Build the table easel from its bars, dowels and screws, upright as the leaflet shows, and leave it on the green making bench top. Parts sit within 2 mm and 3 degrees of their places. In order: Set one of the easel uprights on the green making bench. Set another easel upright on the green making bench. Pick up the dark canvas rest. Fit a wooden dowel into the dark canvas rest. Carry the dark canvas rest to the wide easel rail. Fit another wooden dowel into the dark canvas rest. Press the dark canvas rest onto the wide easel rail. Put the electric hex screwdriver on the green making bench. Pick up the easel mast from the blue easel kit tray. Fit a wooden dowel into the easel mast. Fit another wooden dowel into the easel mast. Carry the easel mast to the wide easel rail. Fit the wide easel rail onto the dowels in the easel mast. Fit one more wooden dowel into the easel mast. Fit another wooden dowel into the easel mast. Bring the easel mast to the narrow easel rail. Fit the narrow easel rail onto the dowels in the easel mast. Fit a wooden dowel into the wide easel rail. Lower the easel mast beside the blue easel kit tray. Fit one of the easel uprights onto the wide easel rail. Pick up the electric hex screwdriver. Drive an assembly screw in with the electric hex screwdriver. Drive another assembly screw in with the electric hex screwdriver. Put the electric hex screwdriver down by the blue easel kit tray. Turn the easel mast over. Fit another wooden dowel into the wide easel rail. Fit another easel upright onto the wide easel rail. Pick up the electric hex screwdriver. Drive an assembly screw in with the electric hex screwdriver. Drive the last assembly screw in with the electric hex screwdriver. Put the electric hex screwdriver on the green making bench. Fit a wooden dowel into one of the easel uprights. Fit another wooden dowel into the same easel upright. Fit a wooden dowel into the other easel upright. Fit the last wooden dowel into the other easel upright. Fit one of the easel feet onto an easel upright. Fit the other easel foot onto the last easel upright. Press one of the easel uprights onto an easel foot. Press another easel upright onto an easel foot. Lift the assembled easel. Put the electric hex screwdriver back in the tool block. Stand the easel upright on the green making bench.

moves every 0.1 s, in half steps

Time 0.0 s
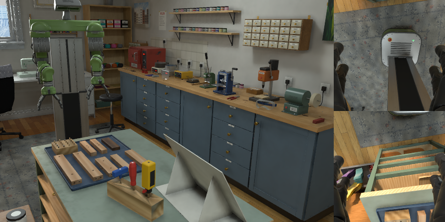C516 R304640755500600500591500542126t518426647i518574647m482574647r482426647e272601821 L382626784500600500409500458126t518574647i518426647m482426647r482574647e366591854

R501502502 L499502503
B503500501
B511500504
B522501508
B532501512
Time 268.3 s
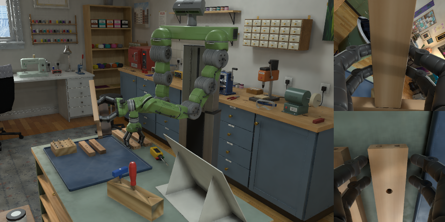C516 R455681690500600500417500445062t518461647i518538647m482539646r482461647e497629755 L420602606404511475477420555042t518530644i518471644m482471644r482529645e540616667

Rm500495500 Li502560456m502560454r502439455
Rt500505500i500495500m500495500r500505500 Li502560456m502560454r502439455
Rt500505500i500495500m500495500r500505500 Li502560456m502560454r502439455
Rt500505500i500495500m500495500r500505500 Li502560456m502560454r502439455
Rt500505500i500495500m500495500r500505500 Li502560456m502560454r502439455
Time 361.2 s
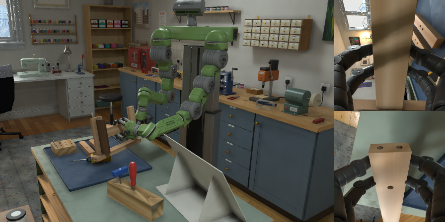C516 R459666713483598508454500411042t518472644i518530645m482530646r482472646e506621772 L438638645424516563514599491042t518532644i518473644m482473644r482532645e540614659

R463498531502458505500 Li504558459m504557456r503437453
R479498518502476505500 L503490503498500505500i504558459m504557456r503437453
L500478509499500512500i504558459m504557456r503437453
L495456518501504522500i504558459m504557456r503437453
L488428527500506535500i504558459m504557456r503437452
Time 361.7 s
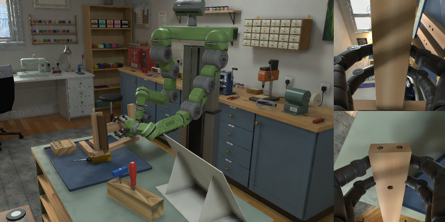C516 R455666716481598506468500405042t518472644i518530645m482530646r482472645e511620774 L437632647424507564503600492042t518532644i518473644m482474644r482532645e540614660

R502496504502500504500 L484408533501506548500i504557459m504557456r503436452
L487396536503506556500i504557459m504557456r503436452
L492392532504504559500i504557459m504557456r503436452
R503498501 L499388527507500560500i504557459m504557456r503436452
L505388522511496561500i504557459m504557457r504436453
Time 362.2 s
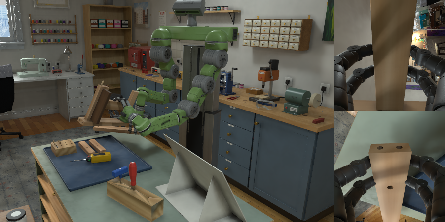C516 R454666716480598506468500405042t518472644i518530645m482530646r482472645e511620774 L434604655432467565454589497042t518532644i518473644m482474643r482532645e536613662

L511386515515494563500i504557459m504557457r504436453
L518386507516490565500i504557459m504557457r504436452
L523388498519484564500i504557459m504557457r504436453
L529394492523482562500i504558459m504557457r504436453
L532404484526478559500i504558459m504557457r504437453
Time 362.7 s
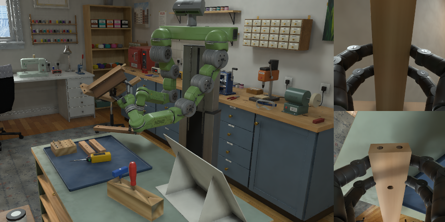C516 R454666716480598506468500405042t518472644i518530645m482530646r482472645e511620774 L439575654456424548414551501042t518532644i518473644m482473643r482532645e532612665

L534412474529474555500i504558459m504557457r504437453
L538422466531472552500i504558459m504557457r504437453
L540432461535470550500i504558459m504557457r504437454
L537444455539468544500i504558458m504557457r504437454
L536458452543468538500i504558458m504557457r504437454
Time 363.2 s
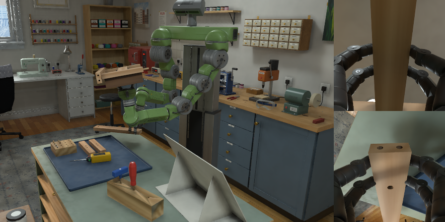C516 R454666716480598506468500405042t518472644i518530645m482530646r482472645e511620774 L448558642485402510402513484042t518531644i518473644m482473643r482531644e527610669

L534472448545468533500i504558458m504557457r504437454
L531484445549466527500i504558458m504557457r504437454
L526496445551466521500i504558458m504558457r504437454
L522508445553468516500i504558459m504558457r504437455
L516520447555470511500i504558459m504558457r504437455
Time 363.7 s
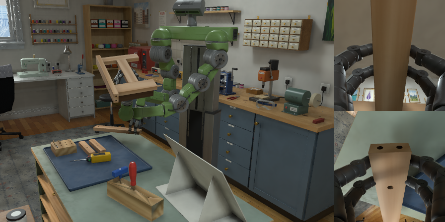C516 R454666716480598506468500405042t518472644i518530645m482530646r482472645e511620774 L455559625509408462410508458042t518532644i518473644m482473643r482531644e523609674

L511534451557472506500i504558459m504558457r504437455
L506546458558474498500i504558459m504558457r504437455
L501556462559476494500i504558459m504558457r504437455
L501564467556478489500i504558459m504558457r504437455
L510572467551480482500i504558459m504558457r504437455
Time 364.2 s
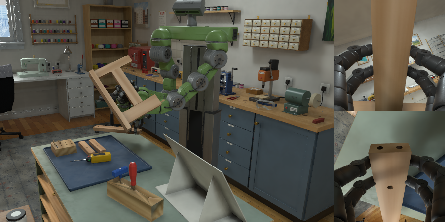C516 R454666716480598506468500405042t518472644i518530645m482530646r482472645e511620774 L456576613519439423423539450042t518532644i518473644m482473644r482531644e519606679

L525580467543480474500i504558459m504558457r504437455
L539584465535480471500i504558459m504558457r504437455
L550588465533480470500i504558459m504557457r504437455
L545570474526484474500i504558459m504558457r504437455
R503496501502500504500t500546474m500437451 L527534488i504558459m504557457r504437455
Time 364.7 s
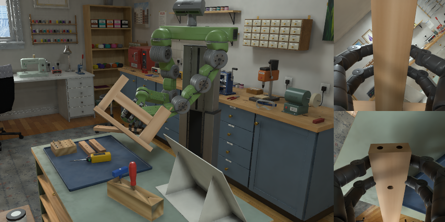C516 R455666716480598507468500405042t518472644i518530645m482530646r482472646e511620774 L465599604521460410444571456042t518532644i518473644m482473644r482531644e526612680

Li504557459m504557457r504437455
Li504557459m504557457r504437455
L501494502i504558459m504557457r504437455
L503494501500500500500i504557459m504557457r504437455
Li504558459m504557457r504437455
